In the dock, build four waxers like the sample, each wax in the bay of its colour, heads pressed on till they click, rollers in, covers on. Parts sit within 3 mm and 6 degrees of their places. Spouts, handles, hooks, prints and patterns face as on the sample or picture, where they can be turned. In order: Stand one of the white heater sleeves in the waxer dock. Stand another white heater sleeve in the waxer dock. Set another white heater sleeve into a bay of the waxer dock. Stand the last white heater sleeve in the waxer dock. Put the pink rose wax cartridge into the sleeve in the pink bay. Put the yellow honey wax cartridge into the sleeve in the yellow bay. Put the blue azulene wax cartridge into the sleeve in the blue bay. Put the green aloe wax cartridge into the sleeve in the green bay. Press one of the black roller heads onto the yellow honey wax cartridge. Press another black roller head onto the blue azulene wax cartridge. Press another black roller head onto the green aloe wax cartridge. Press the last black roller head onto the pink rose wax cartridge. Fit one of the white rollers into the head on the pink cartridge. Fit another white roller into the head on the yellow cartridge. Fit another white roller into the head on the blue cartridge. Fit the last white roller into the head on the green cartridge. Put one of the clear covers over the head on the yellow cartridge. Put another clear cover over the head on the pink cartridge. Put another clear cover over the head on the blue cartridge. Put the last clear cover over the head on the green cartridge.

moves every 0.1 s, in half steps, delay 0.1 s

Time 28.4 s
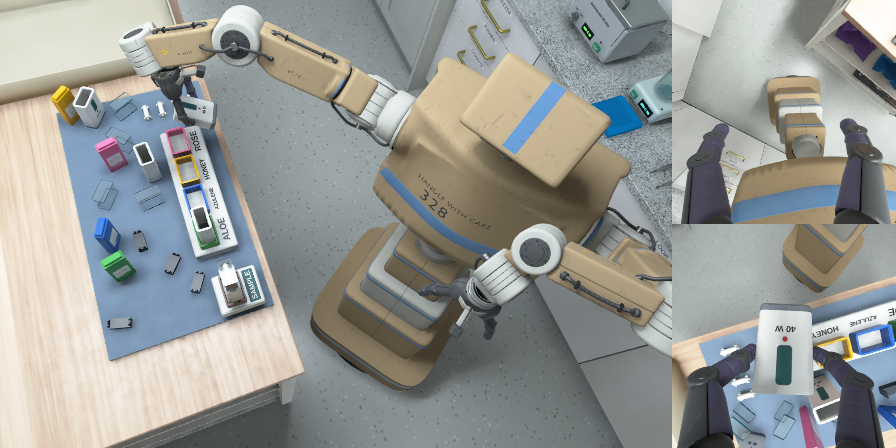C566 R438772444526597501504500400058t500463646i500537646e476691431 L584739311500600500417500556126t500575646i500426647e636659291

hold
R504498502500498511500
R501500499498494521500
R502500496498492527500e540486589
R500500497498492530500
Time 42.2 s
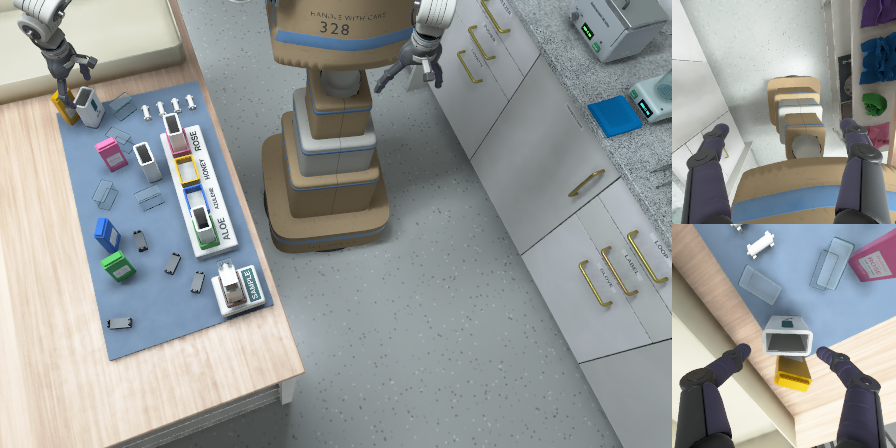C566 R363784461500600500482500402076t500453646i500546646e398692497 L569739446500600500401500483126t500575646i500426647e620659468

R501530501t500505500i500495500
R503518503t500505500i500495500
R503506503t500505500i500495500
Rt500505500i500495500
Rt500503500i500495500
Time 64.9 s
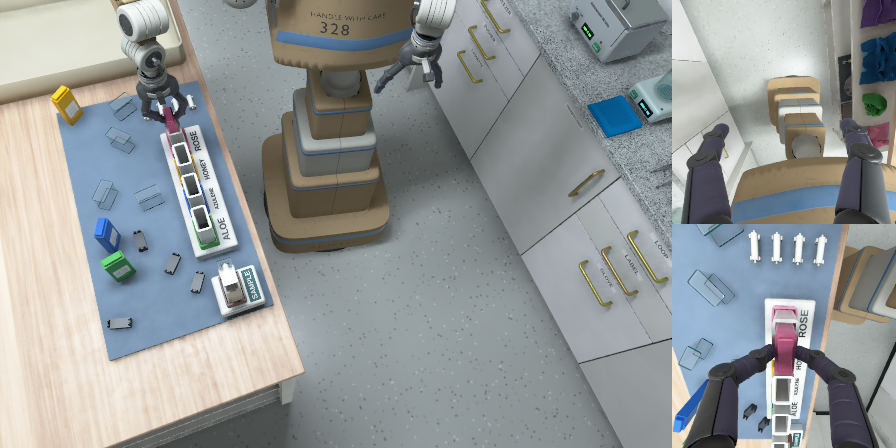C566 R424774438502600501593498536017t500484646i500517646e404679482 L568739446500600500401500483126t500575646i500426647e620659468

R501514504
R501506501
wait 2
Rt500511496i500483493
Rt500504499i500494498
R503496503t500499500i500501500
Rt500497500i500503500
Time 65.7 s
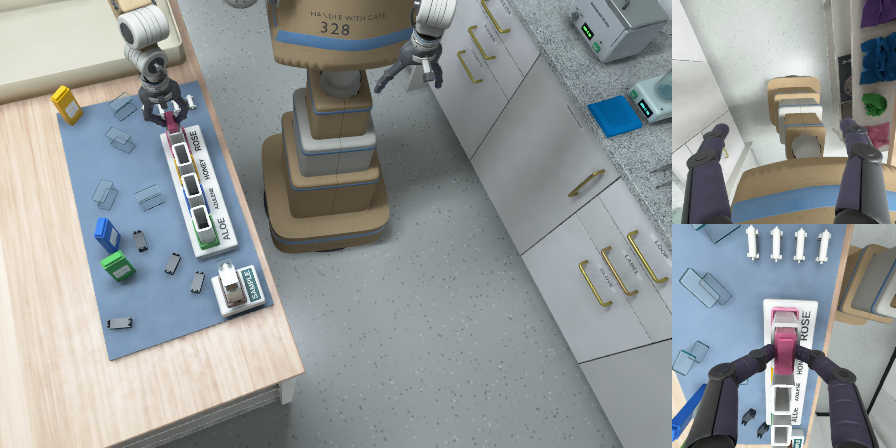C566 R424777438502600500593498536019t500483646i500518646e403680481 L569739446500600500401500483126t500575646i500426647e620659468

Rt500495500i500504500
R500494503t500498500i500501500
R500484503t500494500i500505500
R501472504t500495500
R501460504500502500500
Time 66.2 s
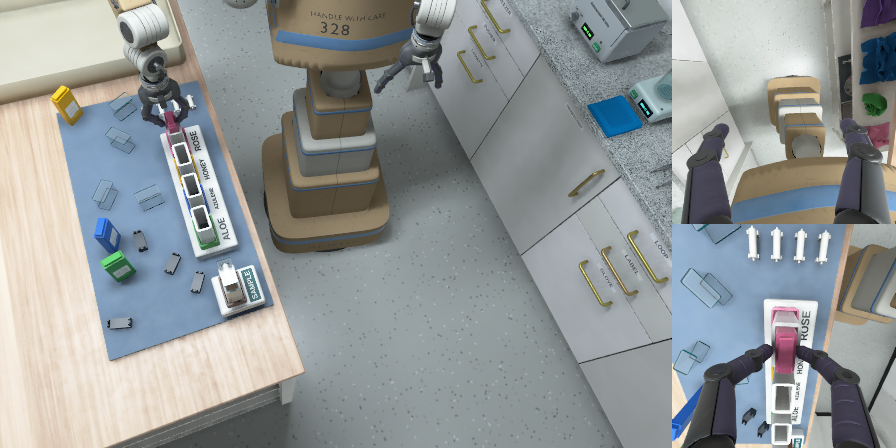C566 R424776438501600500593498536027t500478646i500522646e404680482 L569739446500600500401500483126t500575646i500426647e620659468

R494456505500506500500t500498500
R476466509500512500500
R454484516500516500500
R429498520500522500500
R410506527501528501500
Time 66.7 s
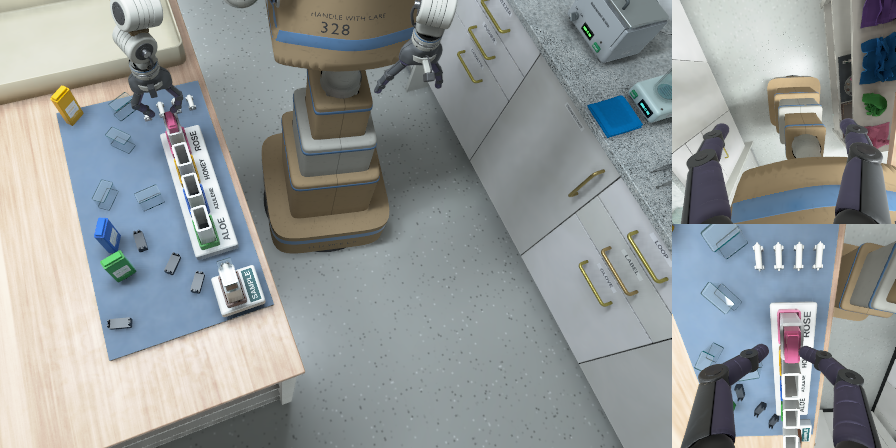C566 R417768440502600500596498527035t500474646i500526646e405675490 L569739446500600500401500483126t500575646i500426647e620659468

R399510532500532503500
R394510533500532503500
R394510533500532503500
R396510532500534503500
R393510532500534503500
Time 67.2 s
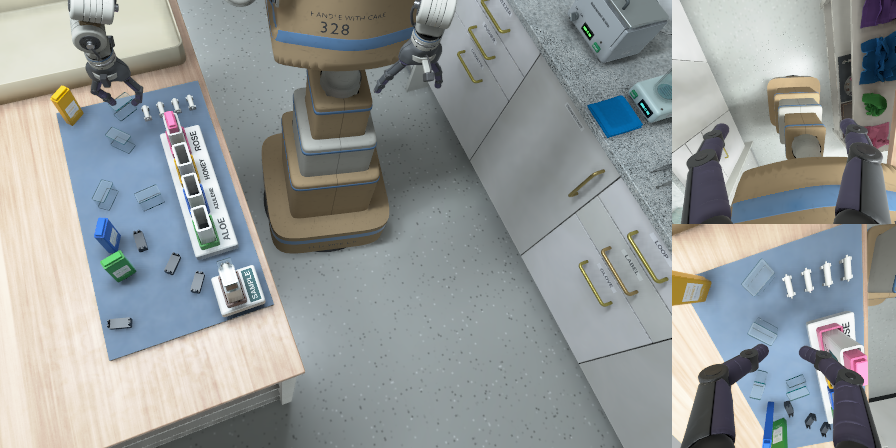C566 R390771448502600500600498499035t500474646i500526646e404677496 L569739446500600500401500483126t500575646i500426647e620659468

R393512532500534503500
R397512531500532503500
R401510529500530503500
R413508527500528503500
R427508522501524504500
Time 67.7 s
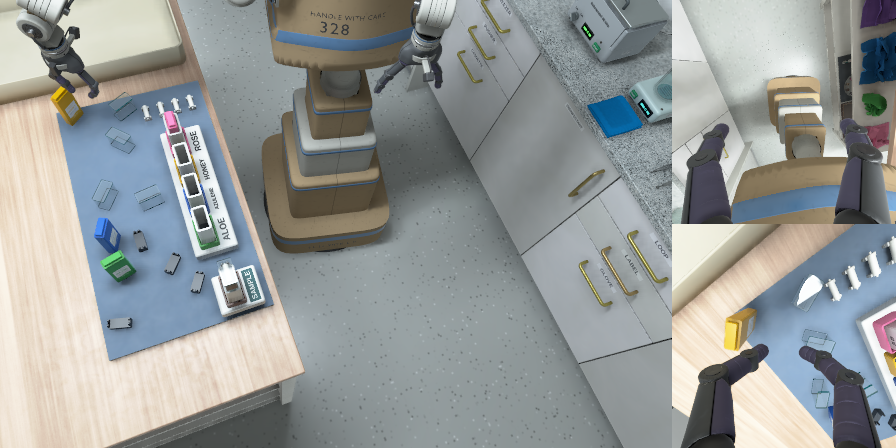C566 R363775456501600499595498470035t500474646i500526646e401683491 L568739446500600500401500483126t500575646i500426647e620659468

R443506518501518504500
R453504514500514503500
R469500510499510501500
R483500508500506500500
R494500505501504501500
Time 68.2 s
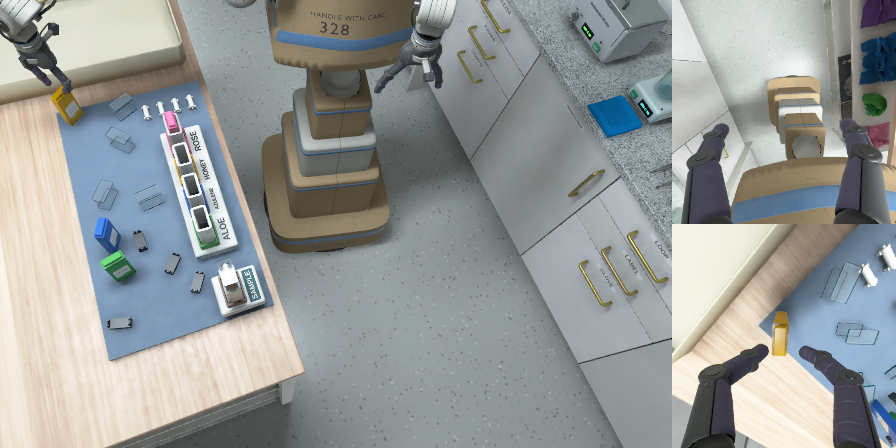C566 R350777460500600499590499457035t500474646i500526646e399689485 L568739446500600500401500483126t500575646i500426647e620659468

R500502503
hold
hold
hold
R503508503
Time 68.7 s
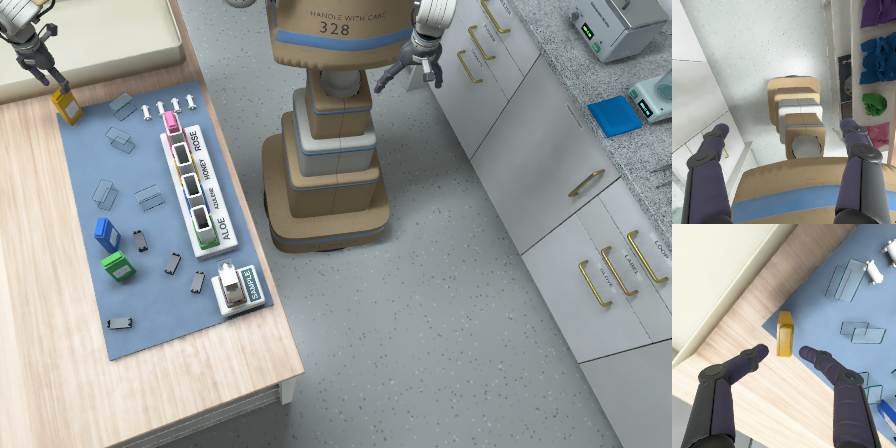C566 R349778460500600500590500456035t500474646i500526646e399690484 L569739446500600500401500483126t500575646i500426647e620659468

R504520502
R504532502t500504499i500494499
R504536502t500505500i500496500
R503530503i500496500
R503518503t500504501i500496501
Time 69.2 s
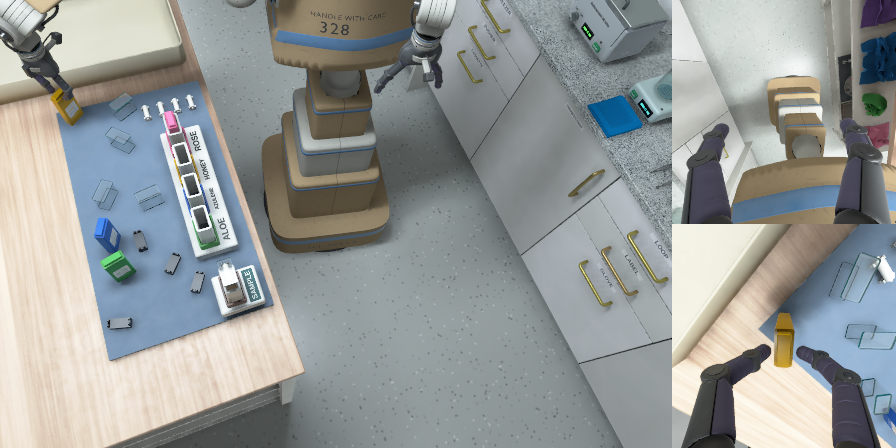C566 R350785460500600500590500456028t500478646i500522646e398693484 L568739446500600500401500483126t500575646i500426647e620659468

R503506503t500504500i500496500
Rt500505500i500495500
Rt500506500i500495500
Rt500503499i500496499
R503494503t500508497i500487495
R503486503499498499500t500513494i500479491
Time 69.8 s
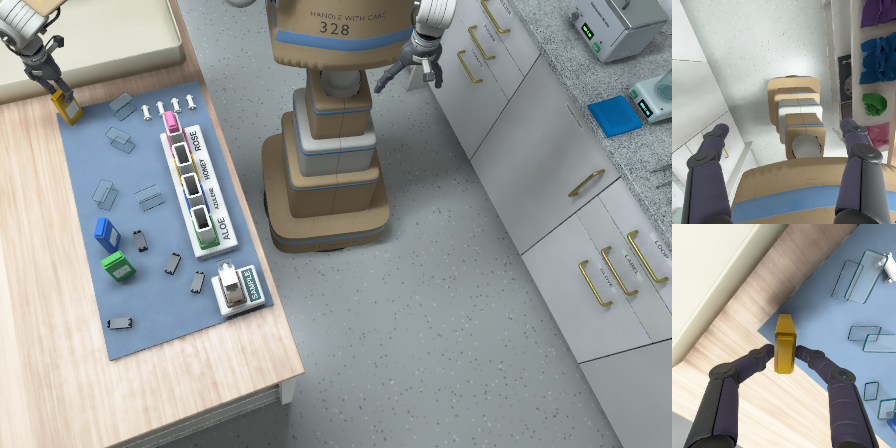C566 R349787460500600500590500456019t500482646i500518647e398695484 L569739446500600500401500483126t500575646i500426647e620659468

R506474500497496500500t500515493i500477489
R519464491499492501500t500516493i500477490
R533456477500488500500
R551452461500484500500t500515494
R565452447500480500500
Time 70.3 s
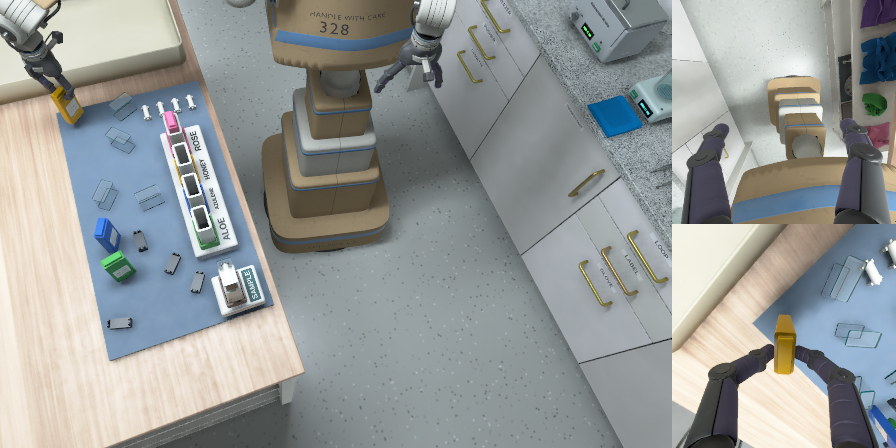C566 R355778454500600500593500464017t500483646i500517646e400688486 L569739446500600500401500483126t500575646i500426647e620659468

R574454442500476500500
R578452437501474499500
R574456444500478497500
R571460450499480499500
R572460457499480499500
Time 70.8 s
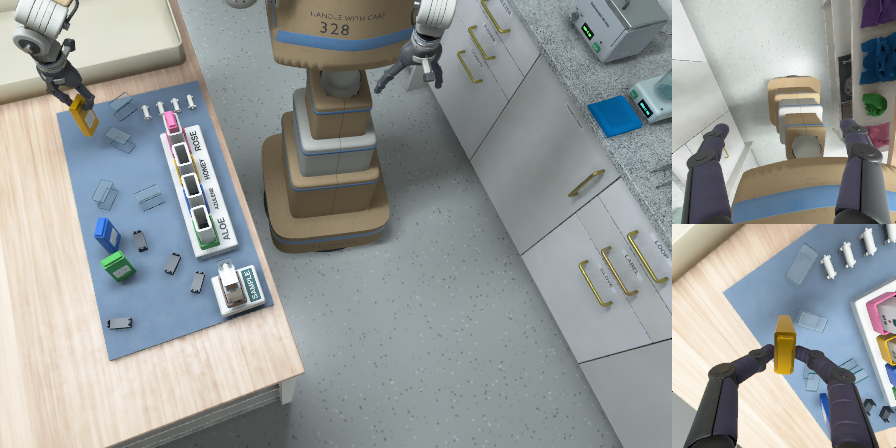C566 R373768439499600500599501483017t500483646i500517646e404679483 L569739446500600500401500483126t500575646i500426647e620659468

R576460461499480499500
R585458462499478499500
R592458463499476499500
R597458466499476499500
R601458471500476497500
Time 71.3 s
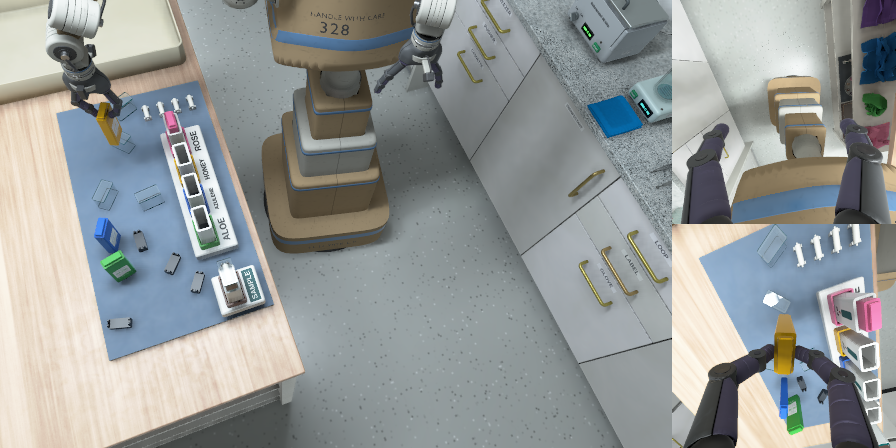C566 R395758428499600499600501504017t500483646i500517646e408672480 L569739446500600500401500483126t500575646i500426647e620659468

R603458472500476497500
R604458474500474497500
R597464478499476499500
R590470482499480499500
R578476484500482497500
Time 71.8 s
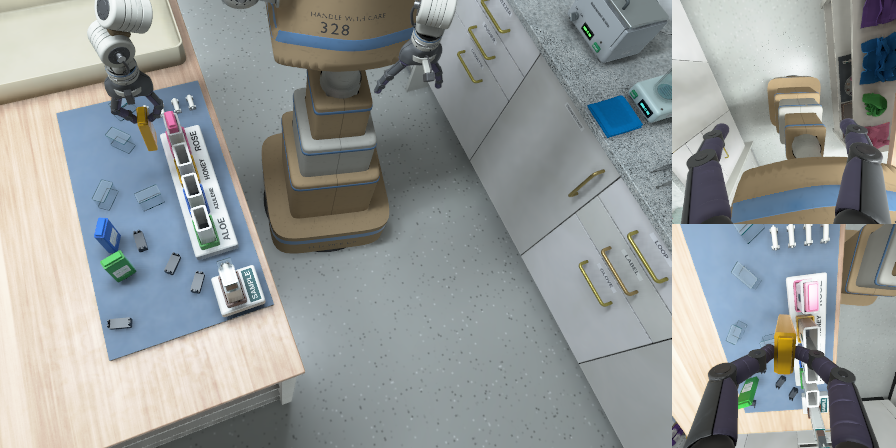C566 R418750421499600500597501523017t500483646i500517646e414666476 L569739446500600500401500483126t500575646i500426647e620659468

R567484487500486497500
R553496489499488499500
R541506491499490499500
R524510497
R511508500500496500500
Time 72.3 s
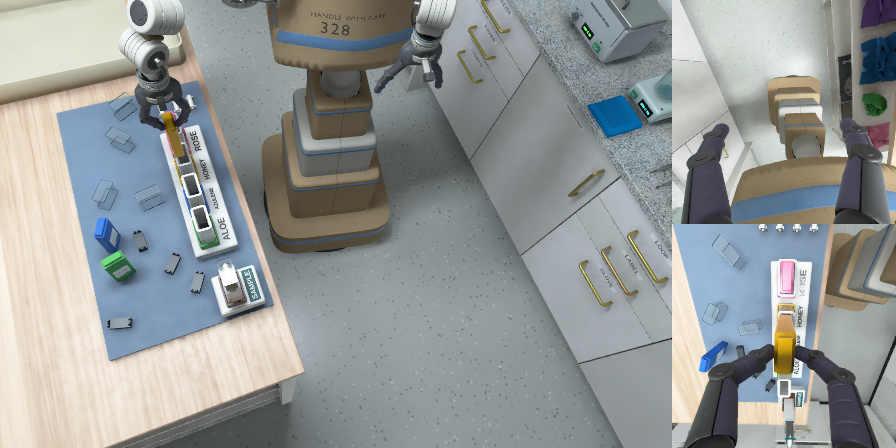C566 R433749417499600500594501534017t500483646i500517646e419663470 L569739446500600500401500483126t500575646i500426647e620659468

R504506502
R503504503
R503500503499500499500
hold
hold
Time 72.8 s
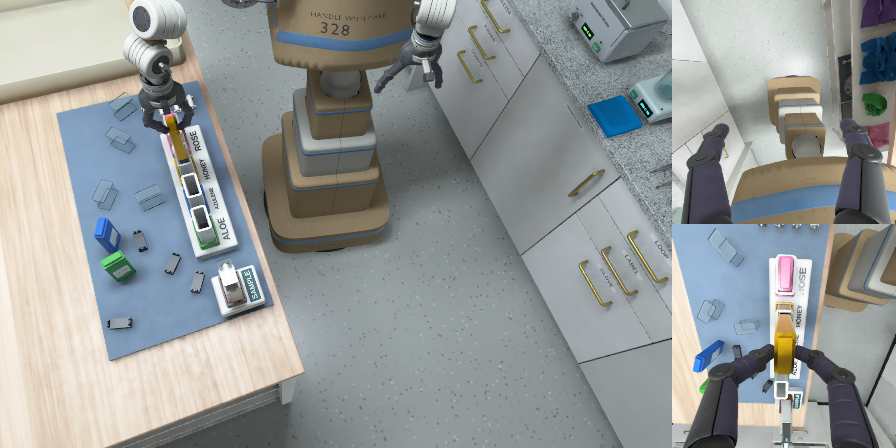C566 R433751417500600500593500536017t500483646i500517646e419664469 L569739446500600500401500483126t500575646i500426647e620659468

R501504501503500500500
R501512501
R501516501501498501500
R501518501501498501500
R503524503
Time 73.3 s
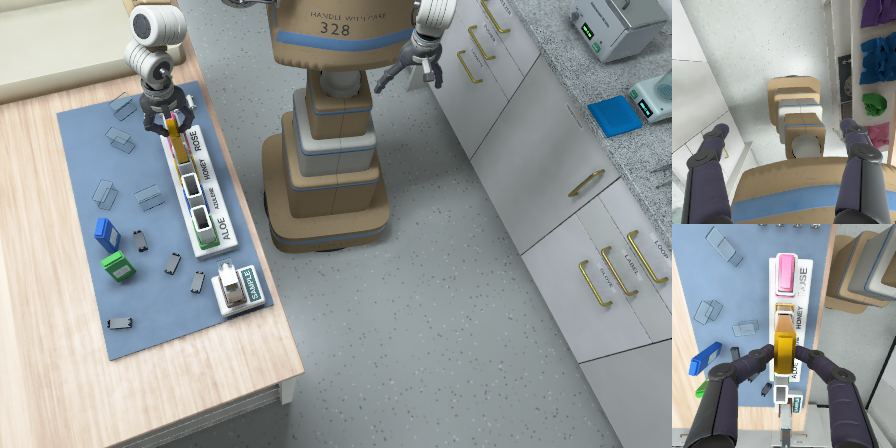C566 R433755417499600501593500536017t500483646i500517646e419665466 L569739446500600500401500483126t500575646i500426647e620659468

R503536503
R500554503
R500564503
R500562503
R501550504
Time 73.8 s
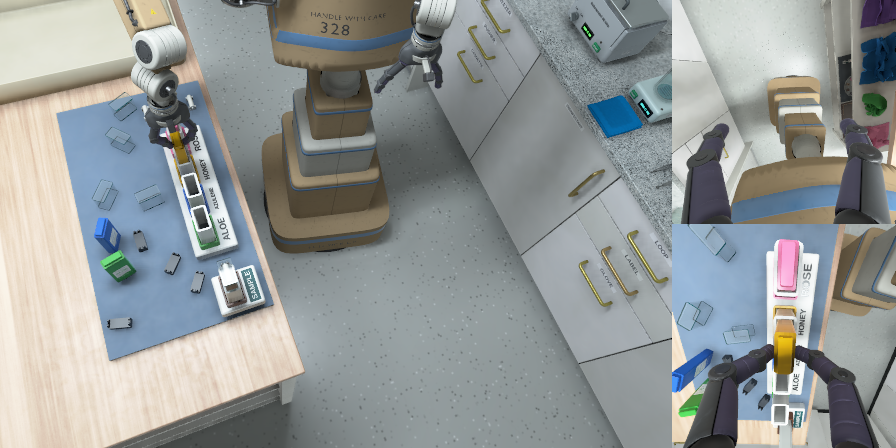C566 R433770416499600502593500536017t500483646i500517646e416672460 L568739446500600500401500483126t500575646i500426647e620659468

R503536503
R501526504
R501514501
R501506501
R503500503
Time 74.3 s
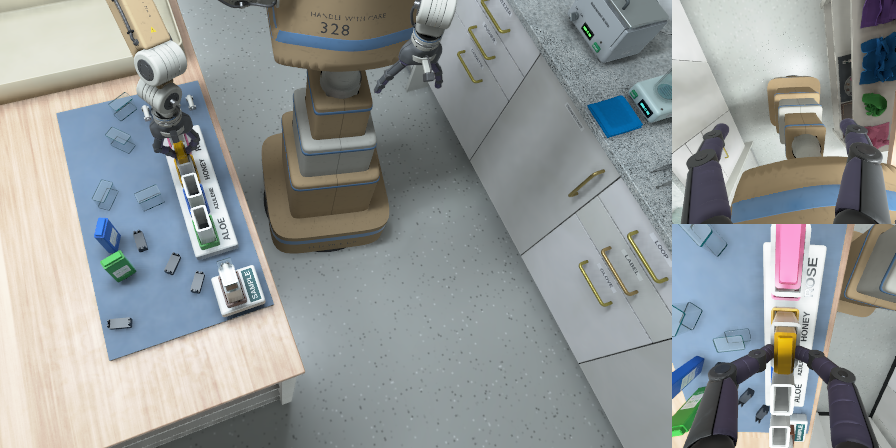C566 R433777416499600502593500536017t500483646i500517646e415676458 L569739446500600500401500483126t500575646i500426647e620659468

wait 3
Rt500508497i500488496
R500496503t500501500i500499500
Rt500498500i500502500
Rt500496500i500504500
R503496503t500494500i500505500
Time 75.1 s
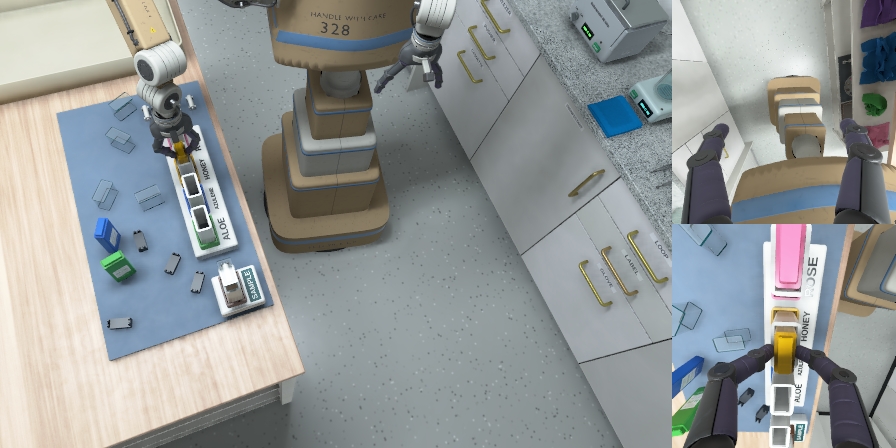C566 R433777416499600502593500536022t500481646i500520647e415676458 L569739446500600500401500483126t500575646i500426647e620659468

R503494503t500498500i500502500
R501486504t500495500i500505500
R501478504
R503464503
R501452501
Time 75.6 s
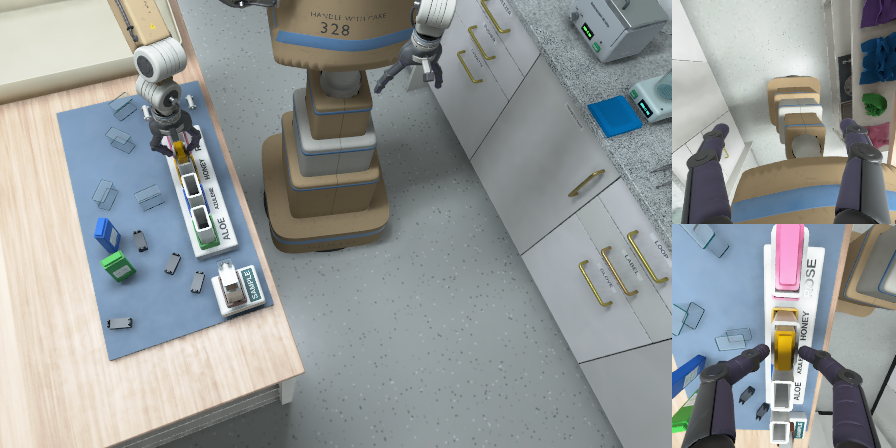C566 R433773417499600502593500536035t500474646i500525647e415674460 L569739446500600500401500483126t500575646i500426647e620659468

R501452501
R501462504
R503472503
R501480501
hold
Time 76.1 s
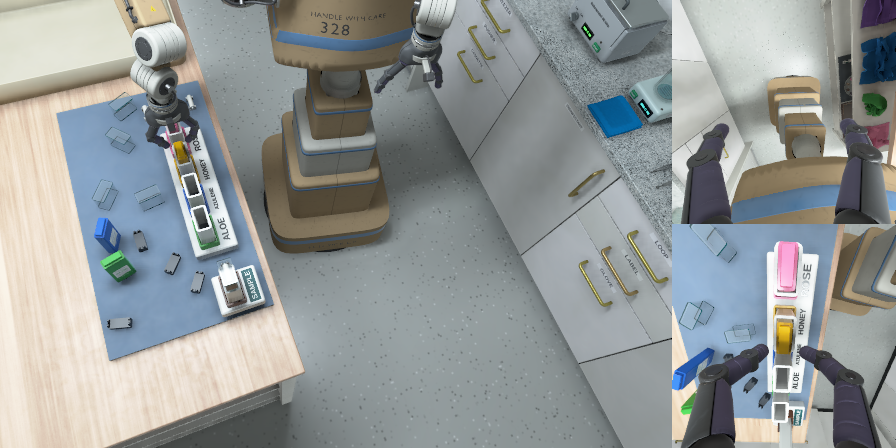C566 R433765417499600502593500536036t500474646i500526647e417669463 L569739446500600500401500483126t500575646i500426647e620659468

hold
hold
B501500500
B504502498
B510504496
B516506493
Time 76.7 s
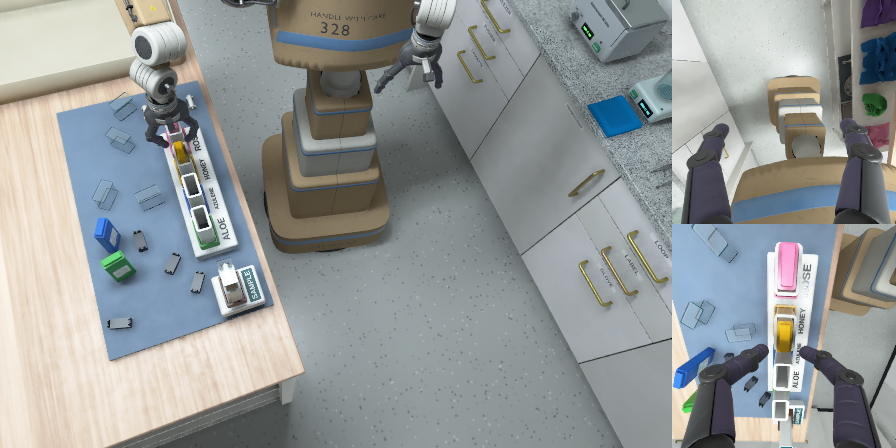C566 R433764416499600502593500536036t500474646i500526647e417669462 L569739446500600500401500483126t500575646i500426647e620659467

B521508491
B526510489
B531511488
R501496504 B536513486
B540515484
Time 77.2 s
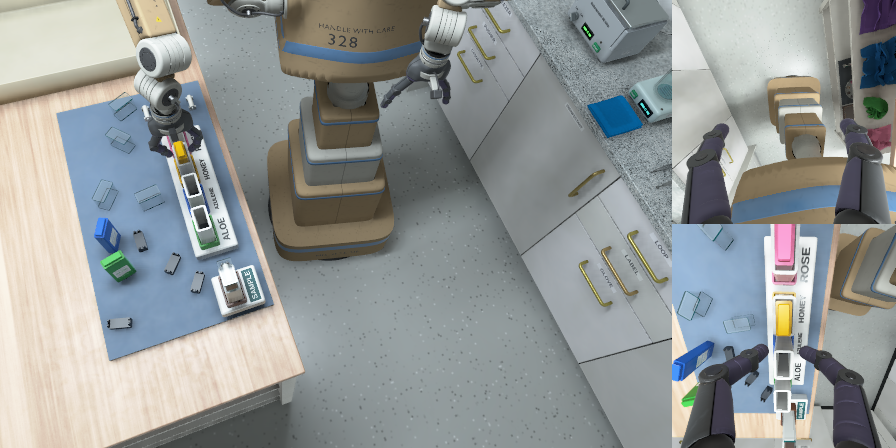C566 R437764408499600502594500533036t500474646i500526647e423669453 L573739432500600500401500487126t500575646i500426647e626659449

B543516482
B545516481
B547517481
B549518480
B549518480
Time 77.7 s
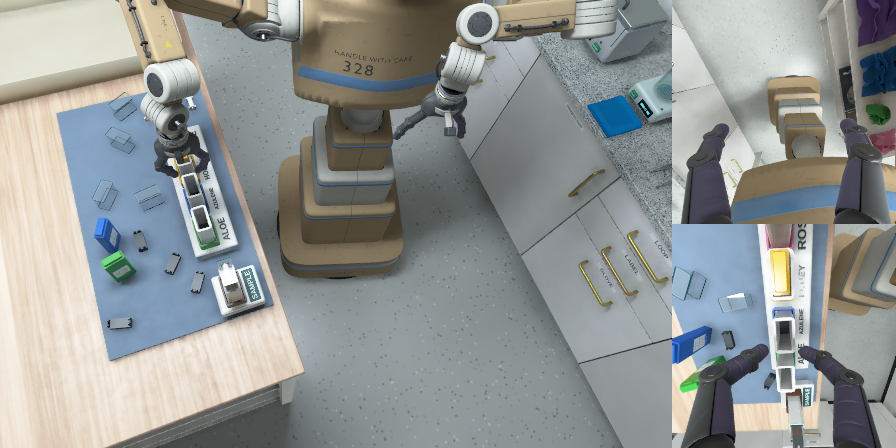C566 R442764393500600502596500526036t500474646i500526647e432669439 L580739408500600500400500494126t500575646i500426647e634659421

B549517480
B548517480
B548518480
B546517481
B544516482
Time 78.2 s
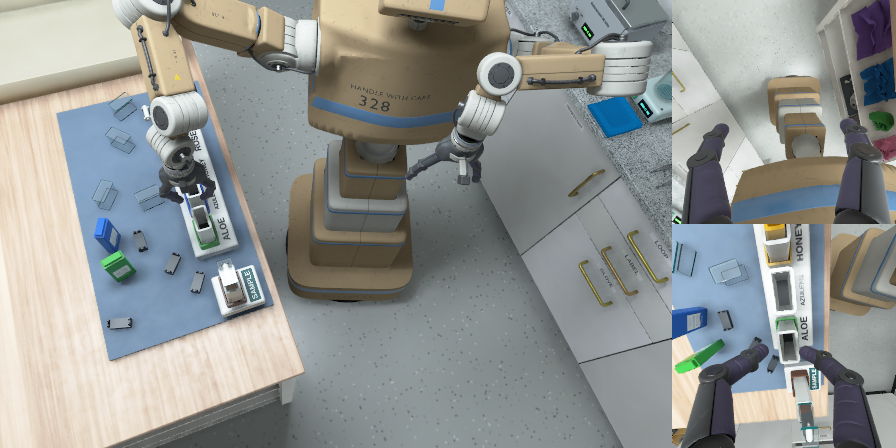C566 R447764376500600502598500519036t500474646i500526647e440669423 L585739381500600500400500501126t500575646i500426647e640659390

B540515484
B537514485
B533512486
B528510488
B524509491
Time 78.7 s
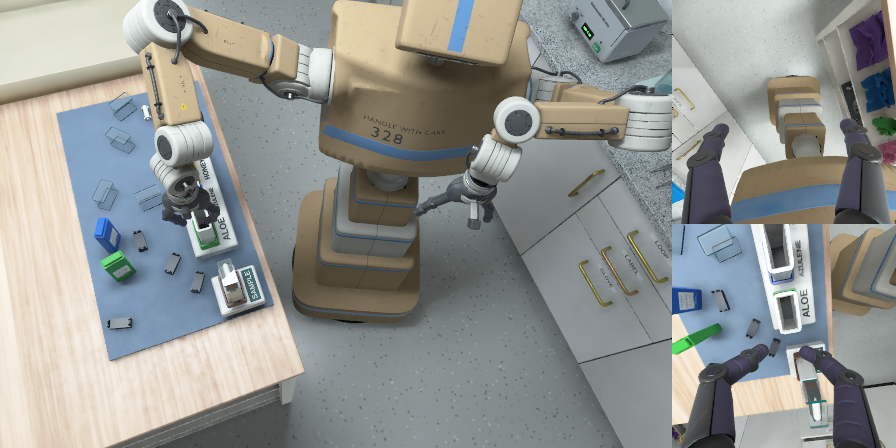C566 R450764363500600502599500514036t500474646i500526647e445669412 L589739360500600500400500507126t500575646i500426647e643659368

B518507493
B513505494
B507503497
hold
hold
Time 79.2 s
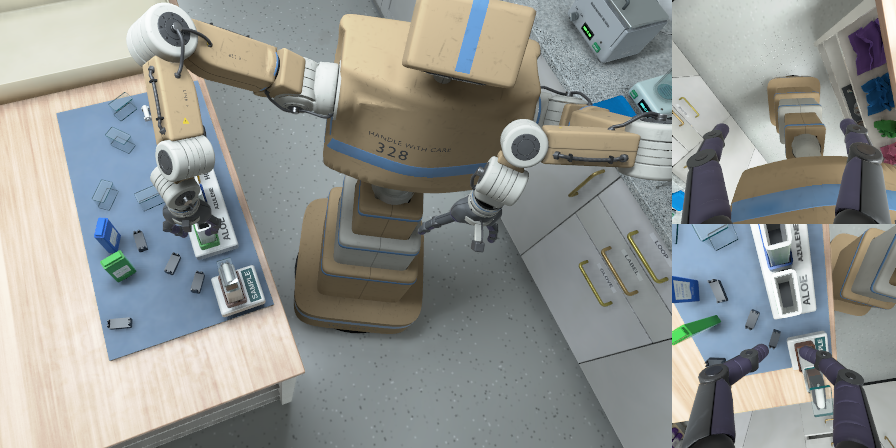C566 R451764358500600502599500512036t500474646i500526647e447669408 L589739352500600500400500509126t500575646i500426647e644659360

hold
hold
hold
R491500503
R479502506500502500500
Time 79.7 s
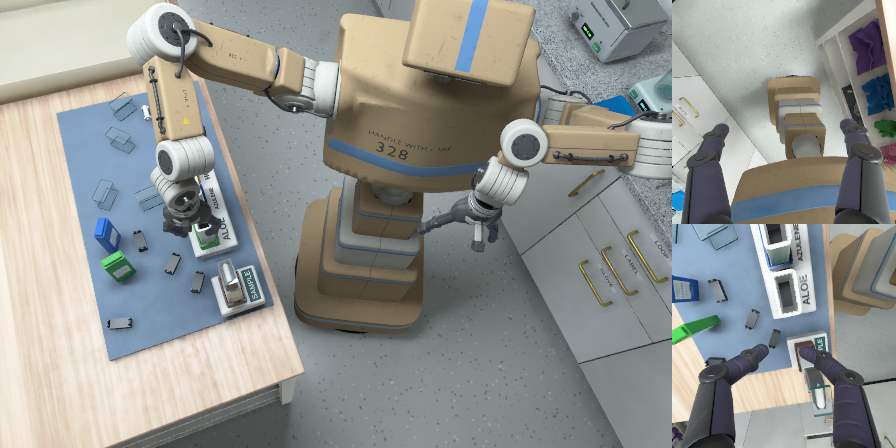C566 R451764358500600502599500512036t500474646i500526647e447670407 L589739352500600500400500509126t500575646i500426647e644659360

R454506510500504500500
R433510511499504501500
R410516513499506501500
R399520515499506501500
R393520515499506501500
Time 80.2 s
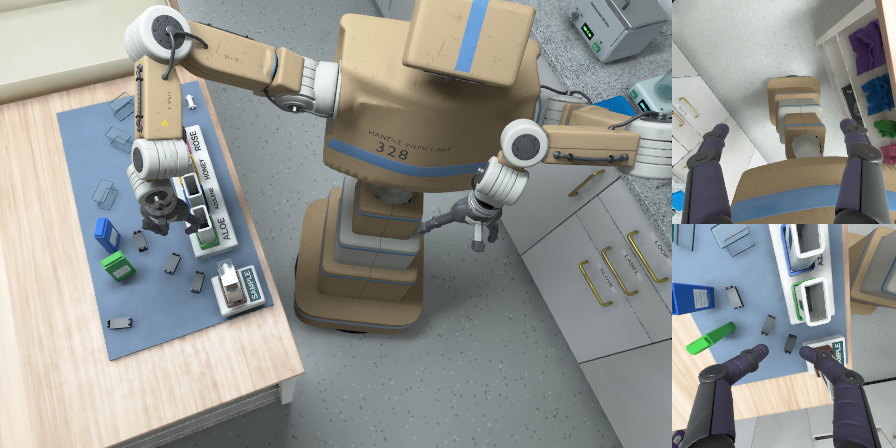C566 R437767360500600501600500508036t500474646i500526647e444673409 L589739353500600500400500509126t500575646i500426647e644659360

R393520515499508501500
R395520516499508501500
R400518517500506503500
R409516514498506504500
R423514512
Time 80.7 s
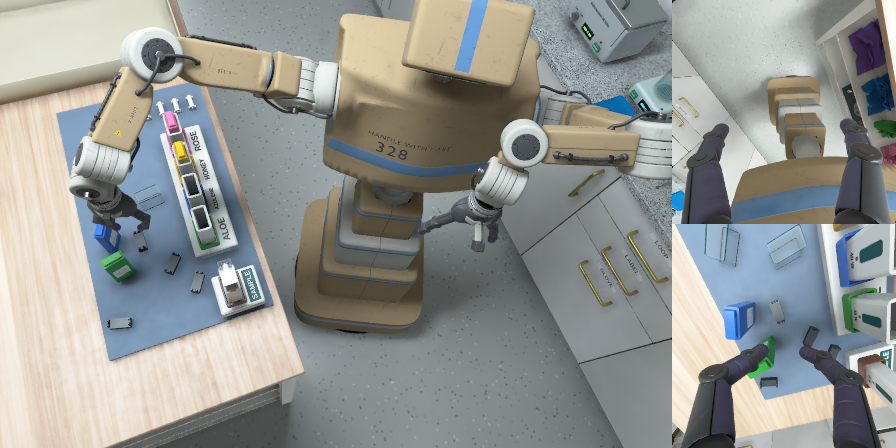C566 R406774365501600501600499502036t500474646i500526647e440682404 L589739353500600500400500509126t500575646i500426647e645659360

R440510509499504501500
R454506507
R470502506499502501500
R484502504
R494502503
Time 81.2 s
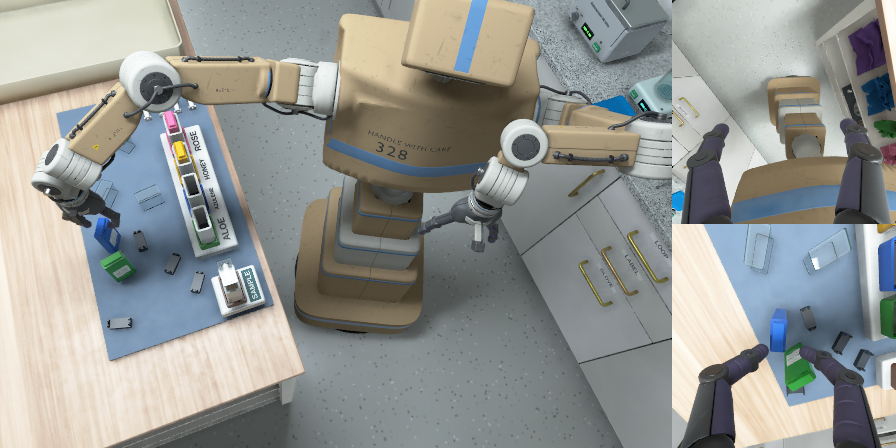C566 R393777366501600500600499499036t500474646i500526647e439688399 L589739352500600500400500509126t500575646i500426647e645659360

R500502503
R503500503
hold
hold
hold
hold
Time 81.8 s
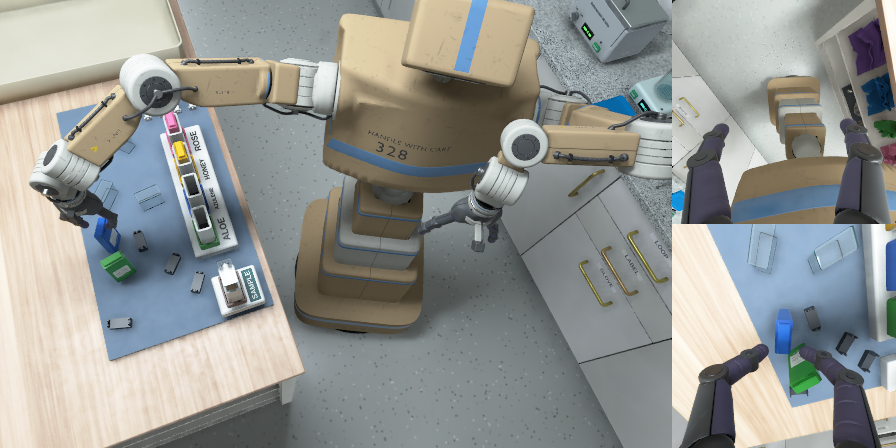C566 R392778366500600500600500499036t500474646i500526647e439689399 L589739353500600500400500509126t500575646i500426647e645659360

hold
R506496503
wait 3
R503506506500502500500
R501516510t500501500
R501530510500502500500t500505499i500493499
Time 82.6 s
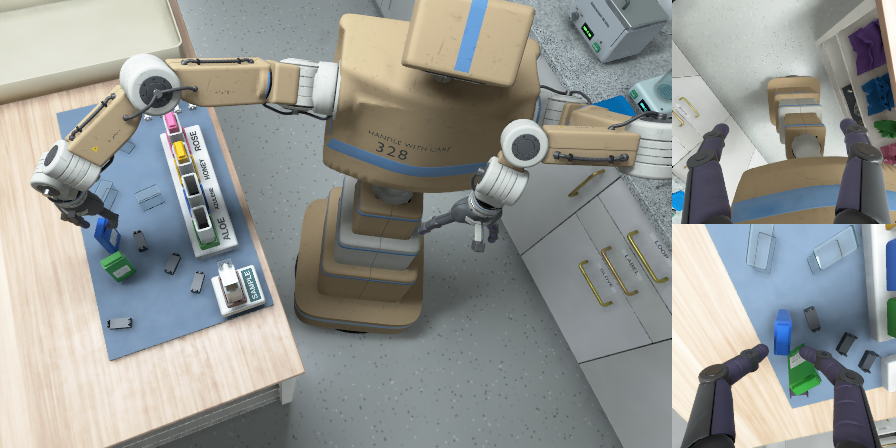C566 R392780367500600500600500498036t500474646i500526647e439690399 L589739353500600500400500509126t500575646i500426647e645659360

R503536506t500505500i500495500
R504528504t500505500i500495500
R503516503t500504500i500496500
Rt500505500i500495500
Rt500505500
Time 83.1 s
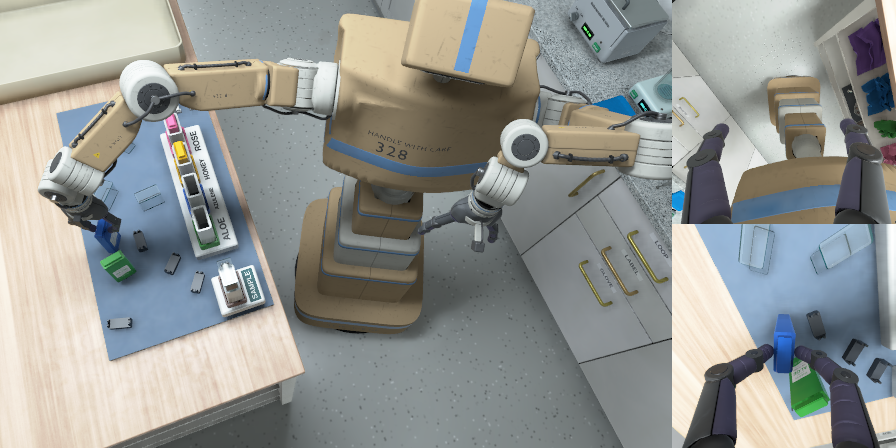C566 R392787367500600500600500498022t500481646i500519646e437693399 L589739353500600500400500509126t500575646i500426647e645659360

R504496504t500501500i500499500
Rt500505498i500491497
Rt500510496i500482493
Rt500514494i500478490
R504486502t500514494
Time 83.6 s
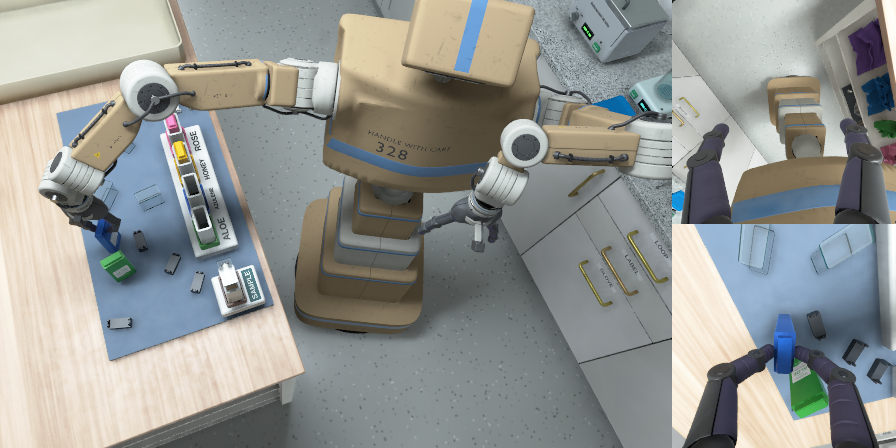C566 R392787368500600500600500498018t500482646i500517646e437693399 L589739353500600500400500509126t500575646i500426647e645659360

R507474504t500515494i500478491
R517460509499496501500i500479491
R532450519501490501500
R550444530500488500500
R564440539500486500500
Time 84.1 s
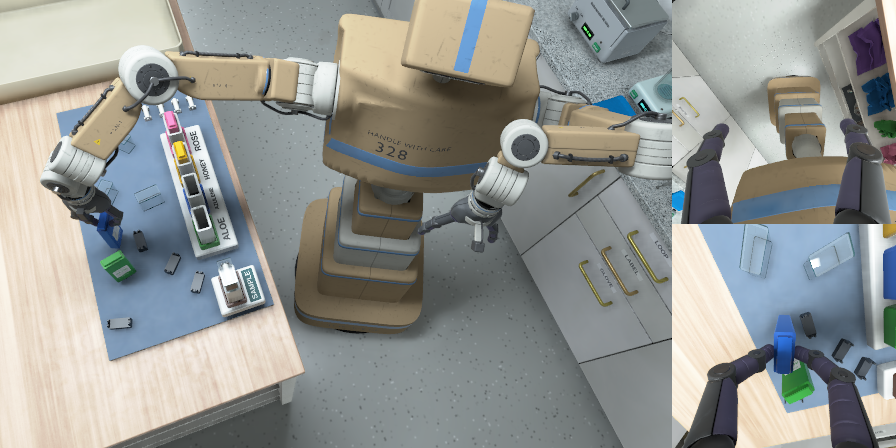C566 R398778370500600500600500503017t500483646i500517646e438685407 L589739353500600500400500509126t500575646i500426647e645659360

R575438545500484500500
R579436546503482500500
R582436549501482499500
R581436548501482499500
R579438546501482499500
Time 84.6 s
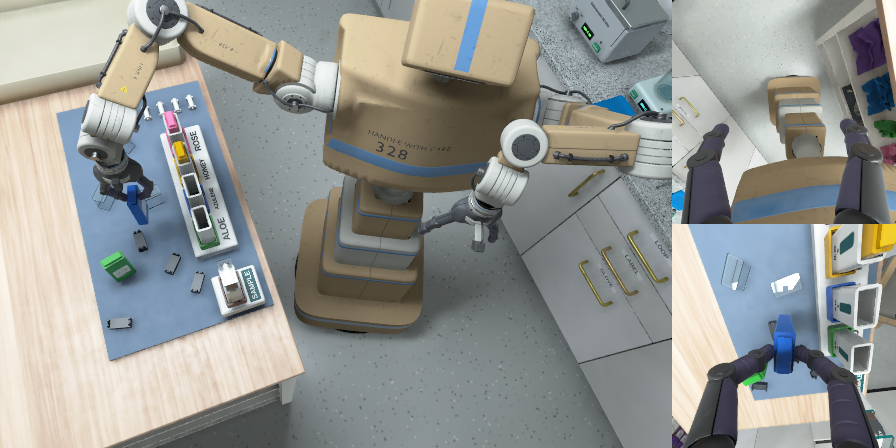C566 R415764380499600499599501517017t500483646i500517646e442674424 L590739353500600500400500509126t500575646i500426647e645659360

R578438548501482499500e542454554
R572444545503484497500
R568450540503486497500e531478548
R560462534501488499500e517498544
R550472527500490497500e512502536
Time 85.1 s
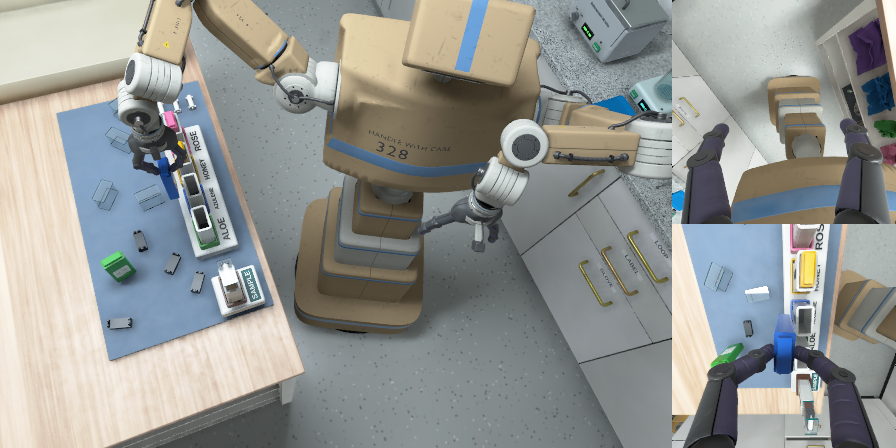C566 R435750391499600500595501532017t500483646i500517646e452665443 L590739353500600500400500509126t500575646i500426647e644659360

R540484523501494499500
R531496518501494499500
R519504512
R511506506
R506506503
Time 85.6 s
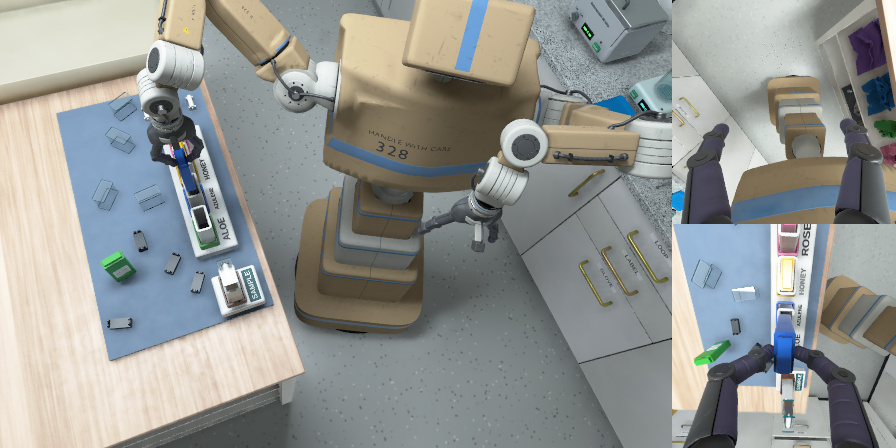C566 R442750395500600500593500536017t500483646i500517646e454665447 L589739353500600500400500509126t500575646i500426647e644659360

R503504503500498500500
hold
hold
hold
R503506503
R503514503
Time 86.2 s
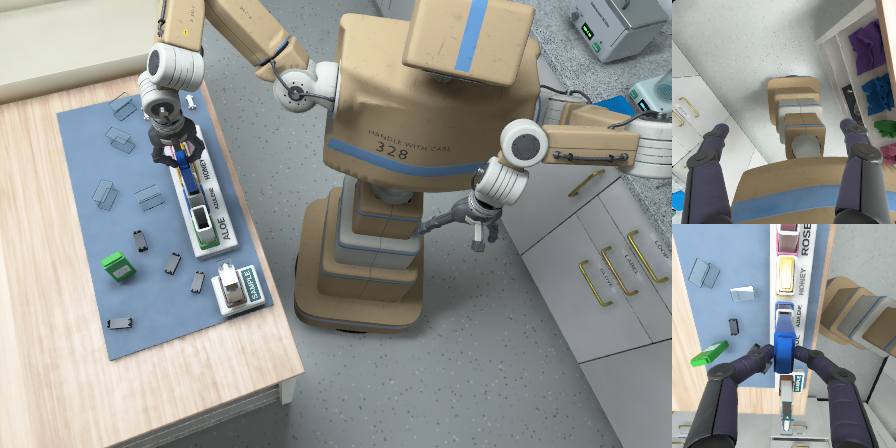C566 R442751395500600500593500537017t500483646i500517646e453666447 L589739353500600500400500509126t500575646i500426647e644659360

R501518501
R501518501
R503526503
R503538503501502501500
R503554503
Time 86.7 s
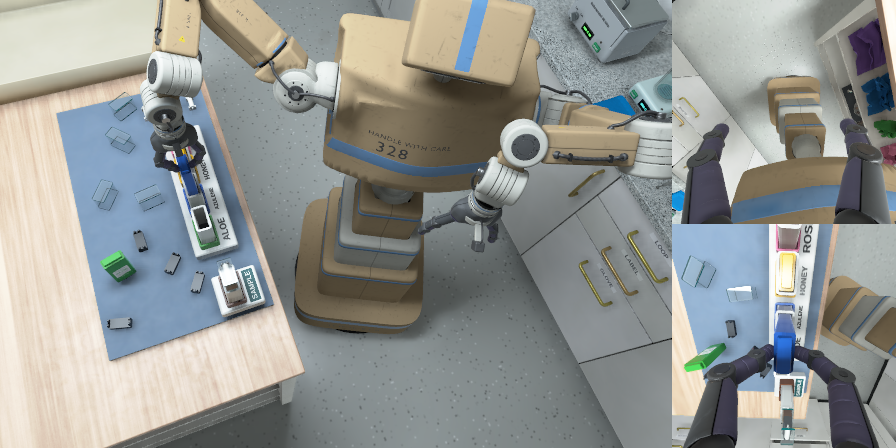C566 R441758395500600500593500536017t500483646i500517646e449670446 L589739353500600500400500509126t500575646i500426647e644659360

R501564501
R501562501
R503552503
R504538502
R504524502
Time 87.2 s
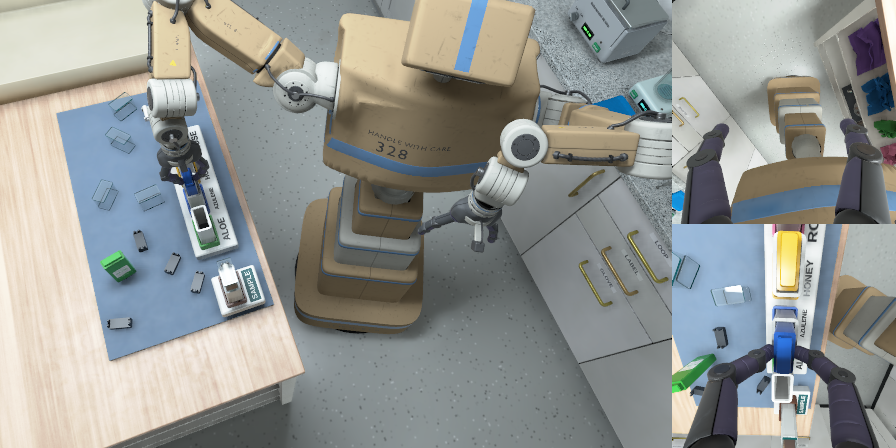C566 R441774395500600501593500536017t500483646i500517646e443678442 L589739353500600500400500509126t500575646i500426647e644659360

R503512503
R503506503
R501500501
hold
hold
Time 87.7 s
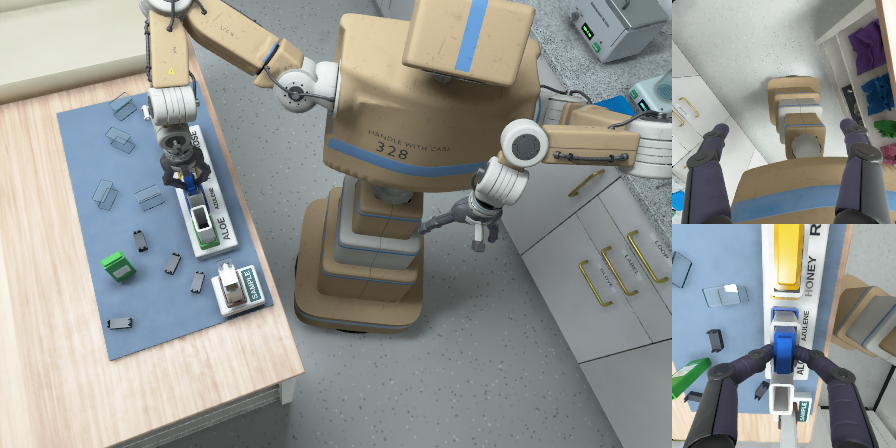C566 R441777395499600501593500536017t500483646i500517646e442679441 L589739353500600500400500509126t500575646i500426647e644659360

hold
Rt500511496i500485495
Rt500503499i500495499
R503496503t500499500i500501500
R503494503
R503484503t500498500i500502500
R501474501t500496500i500504500
R500462500500504500500t500492500i500507500
R499456496500510500500t500494500
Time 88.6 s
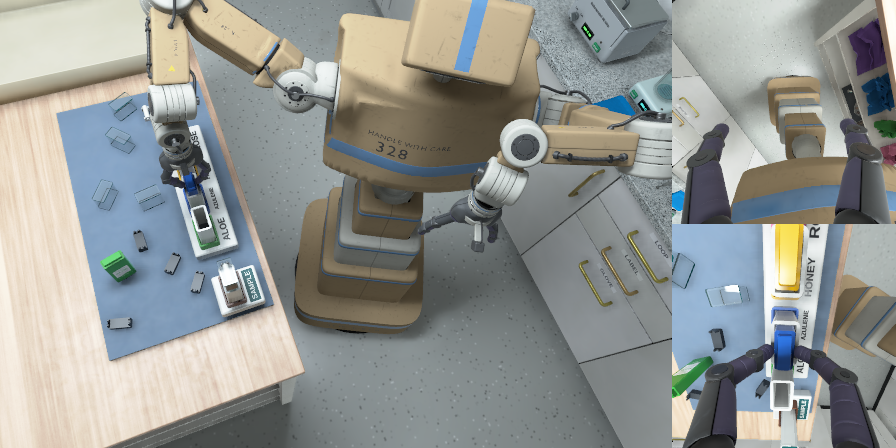C566 R441774395499600501593500535026t500478646i500521646e443677443 L589739353500600500400500509126t500575646i500426647e644659360

R486466483500520500500
R474484467499530499500
R458500449500542500500
R446510433500550500500
R441514429499556501500e477522423
